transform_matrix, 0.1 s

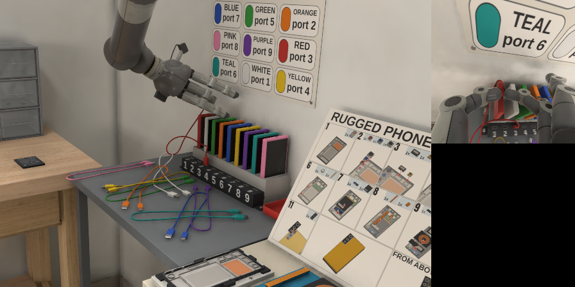R 836 -54 194, 74 -41 -52, -40 -90 15, 4, tips 0 -15 158, 30 95 177, 0 12 161, -30 94 176. Base. Camera -263 -810 473, 80 53 -29, 56 -83 4
matrix: 0.536 -0.398 0.745 0.836 -0.095 -0.905 -0.415 -0.054 0.839 0.151 -0.523 0.194; gripper: 0.004; thumb: 0.000 -0.015 0.158; index: 0.030 0.095 0.177; middle: 0.000 0.012 0.161; ring: -0.030 0.094 0.176
base: 0.000 0.000 0.000

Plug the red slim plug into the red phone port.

matrix: 0.536 -0.398 0.745 0.837 -0.096 -0.905 -0.415 -0.053 0.839 0.151 -0.523 0.191; gripper: 0.000; thumb: 0.000 -0.006 0.152; middle: 0.000 0.000 0.154; ring: -0.030 0.093 0.177
